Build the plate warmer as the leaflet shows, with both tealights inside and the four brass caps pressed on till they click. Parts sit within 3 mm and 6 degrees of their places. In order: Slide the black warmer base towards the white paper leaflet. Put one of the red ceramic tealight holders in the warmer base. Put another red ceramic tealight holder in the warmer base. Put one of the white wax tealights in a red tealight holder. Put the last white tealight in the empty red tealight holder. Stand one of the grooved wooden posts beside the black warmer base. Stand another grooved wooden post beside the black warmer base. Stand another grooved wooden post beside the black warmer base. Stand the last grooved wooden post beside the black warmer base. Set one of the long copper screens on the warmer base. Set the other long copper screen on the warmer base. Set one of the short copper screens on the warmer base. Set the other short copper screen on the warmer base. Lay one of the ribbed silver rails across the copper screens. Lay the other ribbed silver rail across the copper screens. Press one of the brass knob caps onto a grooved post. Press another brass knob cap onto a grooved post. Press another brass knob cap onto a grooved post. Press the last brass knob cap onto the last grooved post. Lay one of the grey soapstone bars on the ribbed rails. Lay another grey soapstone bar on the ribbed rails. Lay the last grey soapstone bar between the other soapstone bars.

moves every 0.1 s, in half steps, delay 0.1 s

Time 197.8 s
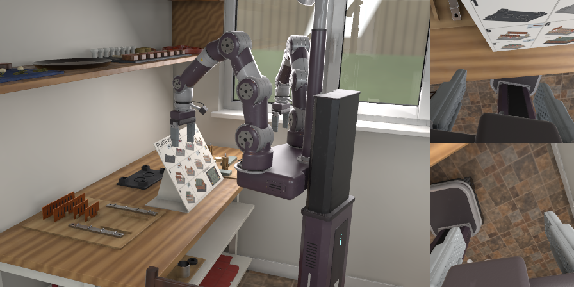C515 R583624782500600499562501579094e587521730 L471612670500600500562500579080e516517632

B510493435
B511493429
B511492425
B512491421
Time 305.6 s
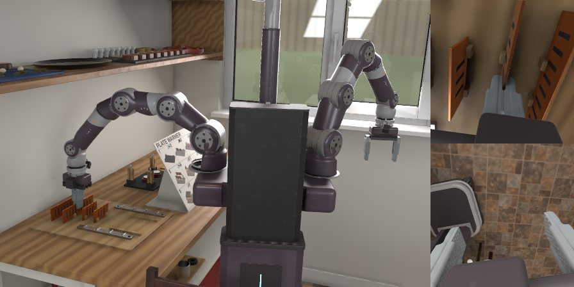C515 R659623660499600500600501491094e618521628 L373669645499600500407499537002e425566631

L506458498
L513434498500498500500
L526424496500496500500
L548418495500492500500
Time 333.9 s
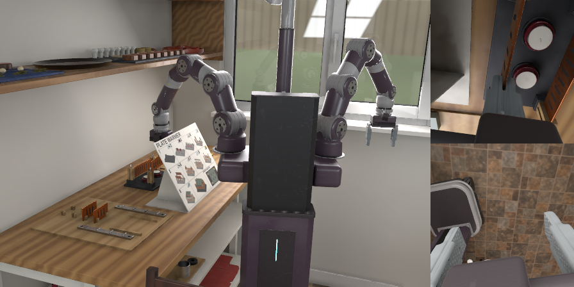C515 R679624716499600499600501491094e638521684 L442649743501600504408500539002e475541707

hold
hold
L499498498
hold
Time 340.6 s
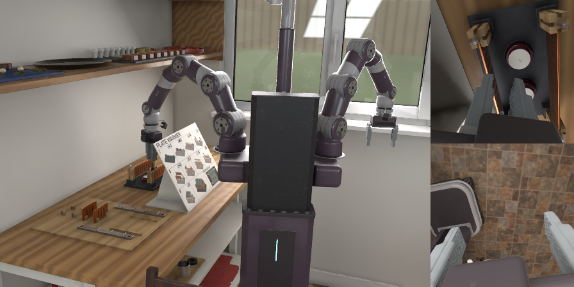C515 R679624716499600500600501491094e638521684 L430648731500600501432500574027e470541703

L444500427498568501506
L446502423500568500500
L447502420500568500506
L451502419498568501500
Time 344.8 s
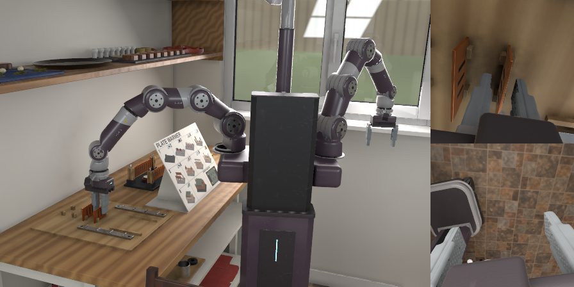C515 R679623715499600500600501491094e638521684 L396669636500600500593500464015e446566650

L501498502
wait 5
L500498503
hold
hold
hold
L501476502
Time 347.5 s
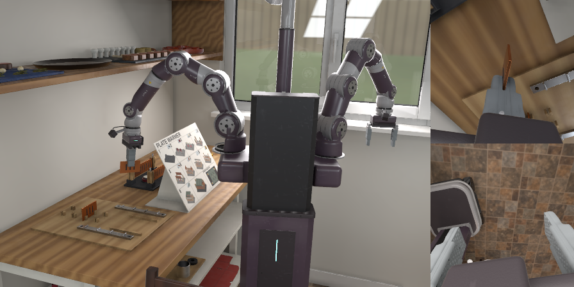C515 R679624716499600500600501491094e638521684 L415642695493600497546500411002e466536684

L536484607501538502500
L537486609501536502500
L537486609501536502500
L537484609502538503500
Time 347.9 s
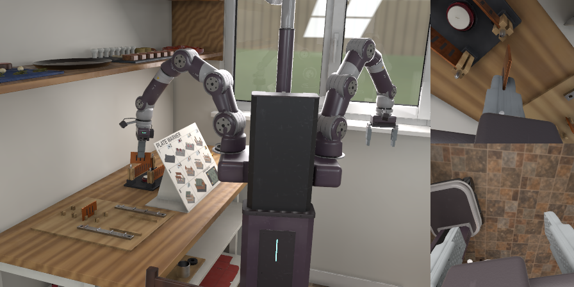C515 R679624716499600500600501491094e638521684 L423639718490600497521500402002e472535694

L537484609502538503500
L537484609502538503500
L537486609501538502500
L537488609501538502500
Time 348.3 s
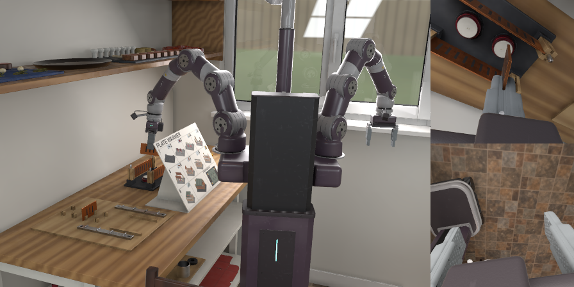C515 R679624716499600500600501491094e638521684 L430636741488599500495500400002e477536704

L535496606502536503500
L531510594502532503500
L526522577504528502500
L517528547503518500500
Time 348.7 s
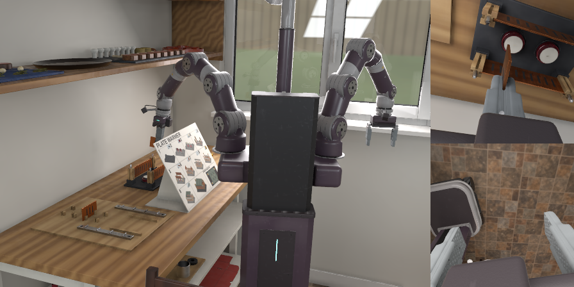C515 R679624716499600499600501491094e638521684 L437636762486599504470499405002e480540715

L508528521503508500500
L504518505
hold
L500500497
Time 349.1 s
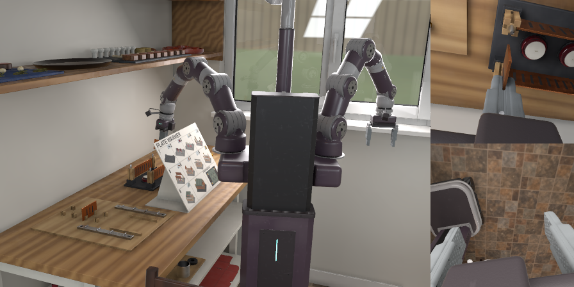C515 R679624716499600500600501491094e638521684 L440641769486599506462500408002e480544719

hold
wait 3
L499498496
hold
hold
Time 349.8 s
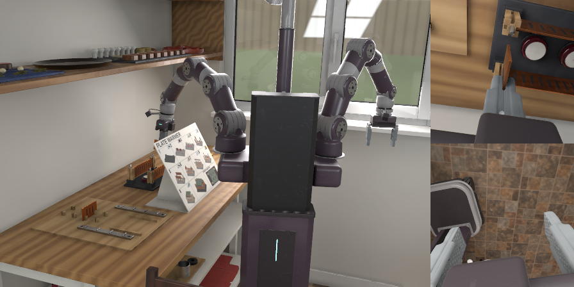C515 R679624716499600499600501491094e638521684 L440642769486599506462501407002e480545719

hold
L500500497
L500504497
L500508497
L502510499
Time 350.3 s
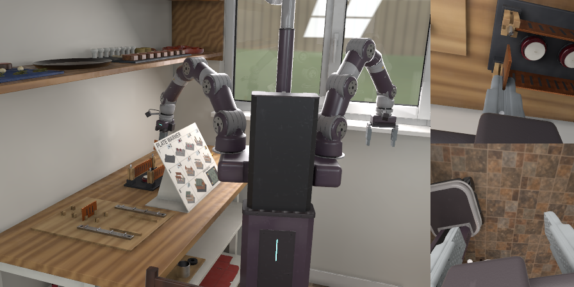C515 R679624716499600499600501491094e638521684 L439642769486599506462500407002e479545719

L502510499499502498500
L502510499
L500508497500500500500
L502510496
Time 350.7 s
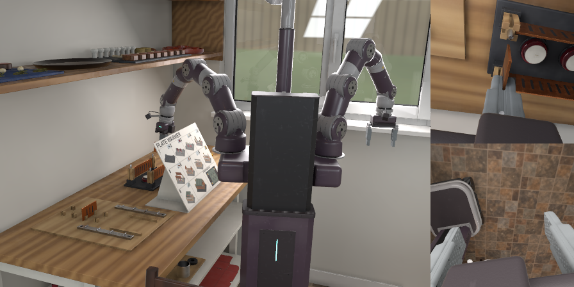C515 R679624716499600500600501491094e638521684 L440645769487599506461500408002e479546720

L502510496
L500510497
L500510497
L502510499
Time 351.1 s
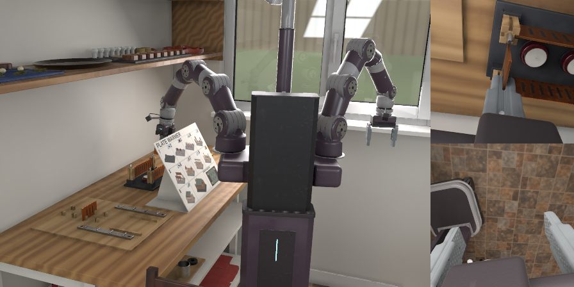C515 R679624716499600500600501491094e638521684 L440647769487599506462500408002e478547721

L502508499
L503504498
L502502496499500498500
L500504497495500494500
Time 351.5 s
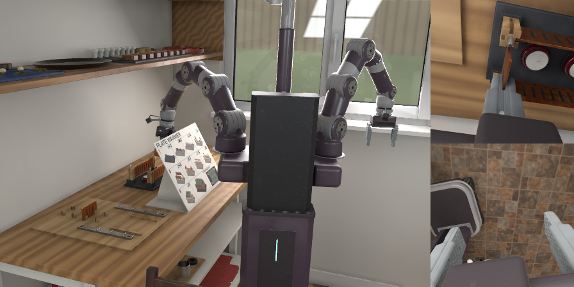C515 R679624716499600499600501491094e638521684 L440649769487599506462500408002e478549721

L497506500495500489500
L497508500495500486500
L497508500496500488500
L497508500497500492500
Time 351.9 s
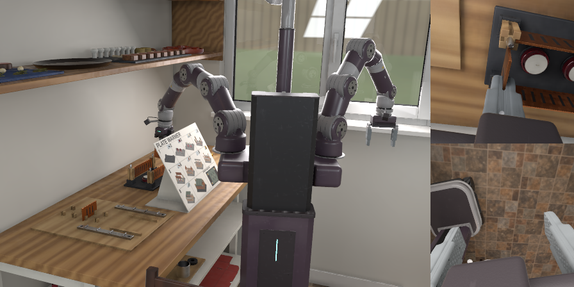C515 R679624716499600499600501491094e638521684 L440651769493600502462499408002e476552723

L497508500498500494500
L500510497498500494500
L499510498499500496500
L499510498
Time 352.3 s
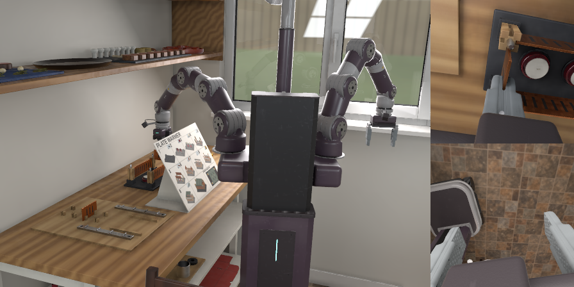C515 R679624716499600500600501491094e638521684 L439653769499600500461500408002e473555724

L499508498
L500510497
L500510497
L500510497
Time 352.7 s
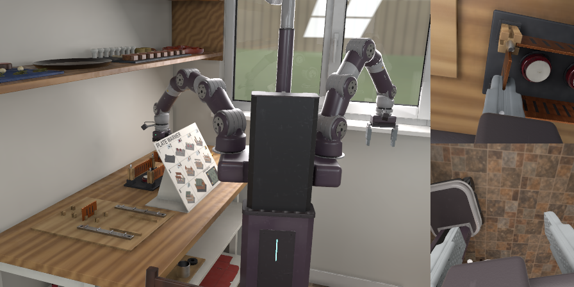C515 R679624716499600500600501491094e638521684 L439655769500600500461500408002e472557725

L500510497
L502510499
L502508499
L500508497
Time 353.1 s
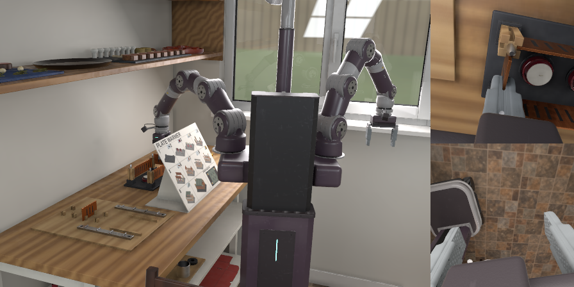C515 R679624716499600500600501491094e638521684 L439658769500600500461500408002e472559725

L500510497
L500510497
L502510499
L502510499
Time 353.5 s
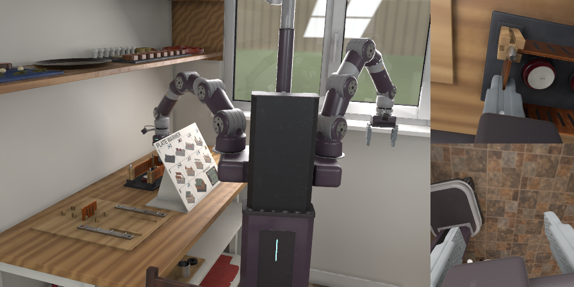C515 R679624716499600500600501491094e638521684 L439661769500600500461500408002e472560726

L500508497
L500504497
hold
hold
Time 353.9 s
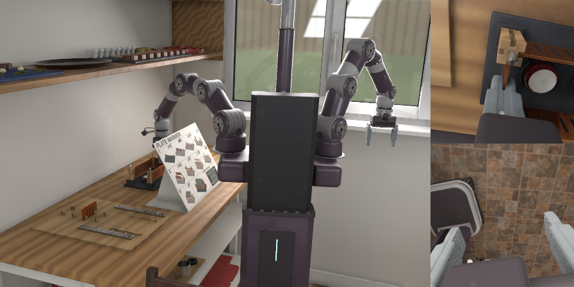C515 R679624716499600499600501491094e638521684 L439663769500600500461500408002e471561726

L502498499500500500514
hold
hold
hold
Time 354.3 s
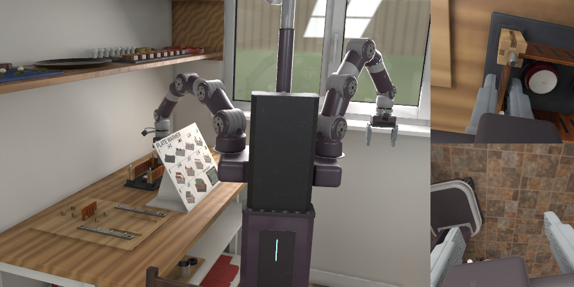C515 R679624716499600500600501491094e638521684 L439663769500600500461500408016e471562726

hold
L499478498
L498460497
L497454490500496500500
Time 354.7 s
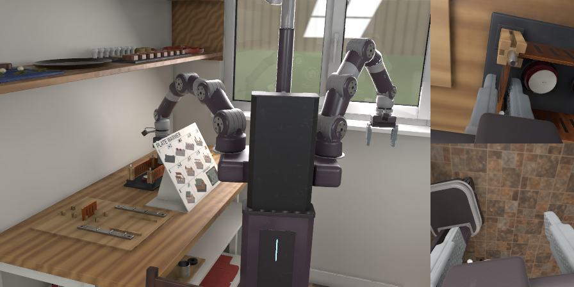C515 R679624716499600499600501491094e638521684 L439662769500600500461500408016e472561726

L492462476500492500500
L482470451500484500500
L472478427499476498505
L463484408499468498500
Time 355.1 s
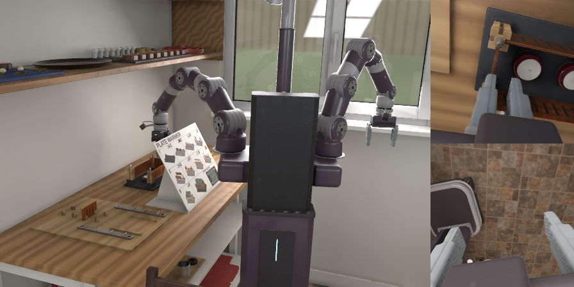C515 R679624716499600499600501491094e638521684 L437654764500600500467500406016e472554722

L460488401500466500506
L459494396500464500500
L461496395498464501506
L462496397498464501500
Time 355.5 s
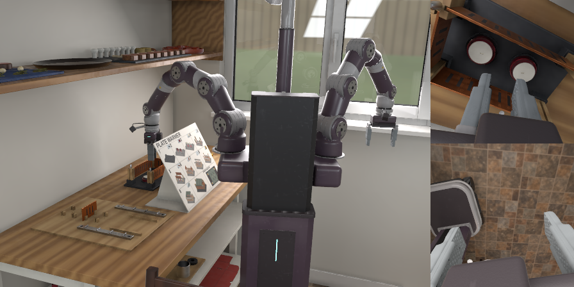C515 R679624716499600500600501490094e638521684 L429652744500600501490501400027e467548710

L459496396497464500506
L458498397497464500500
L459498396498464501506
L459498396498464501500
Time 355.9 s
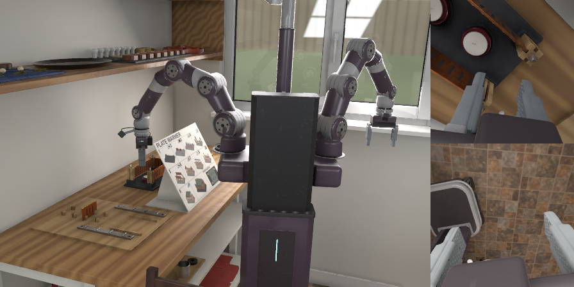C515 R679624716499600500600501491094e638521684 L421651723500600500516500401039e463545699

L459498396500464500506
L459498396500464500500
L459498396498464501506
L459498396498464501500
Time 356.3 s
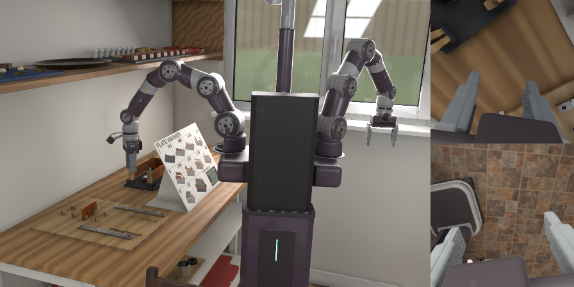C515 R679624716499600500600501491094e638521684 L412651702500600501541501409051e458544687

L459498396498464501503
L459496396498464501500
L458498397497464500500
L459498399497464500500
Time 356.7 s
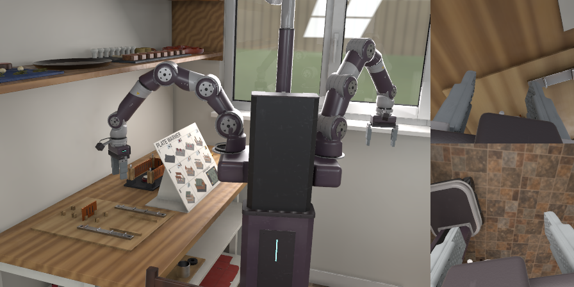C515 R679624716499600500600501491094e638521684 L405651683500600501561500421060e454546675

L458498397498464501500
L459498396498464501500
L460500398498464501500
L461504402498466501500
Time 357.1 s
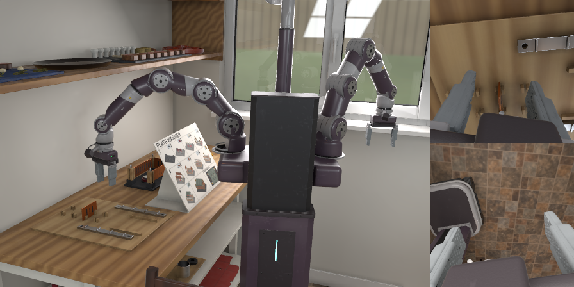C515 R679624716499600500600501491094e638521684 L395650659501600501581500441060e450551664

L463508411498470501500
L472514434498478501500
L482518459497484502500
L491512481
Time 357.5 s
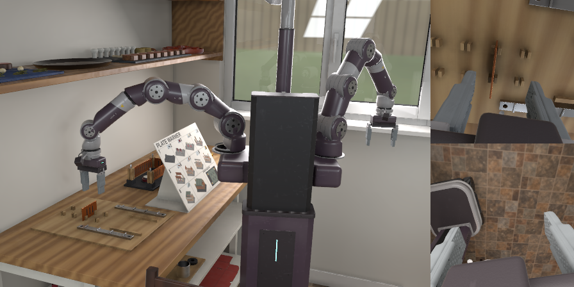C515 R679623715499600500600501491094e638521684 L388652641501600501592499460060e446560654

hold
hold
L503500500
L501502502500500500482
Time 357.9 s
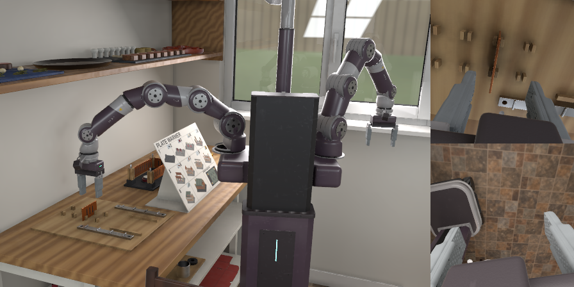C515 R679624716499600500600501491094e638521684 L387654639500600499593500463060e445562653

L495512504
L490522507501500502467
L489532508
L490536507
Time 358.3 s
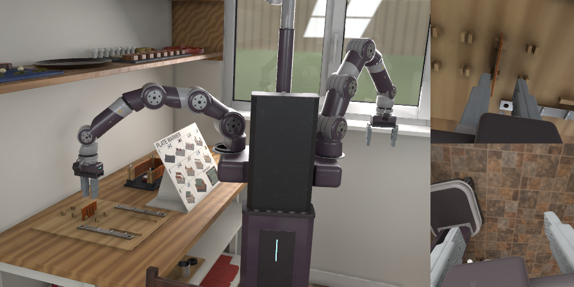C515 R679624715499600500600501491094e638521684 L386657639500600500593500463026e444564653

L494540505
L500540503
L501534502
L503524500
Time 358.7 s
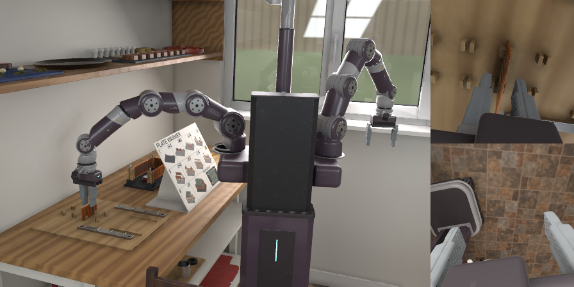C515 R679623715499600500600501491094e638521684 L384665640500600500593500463026e441571653

L503512500
hold
hold
hold
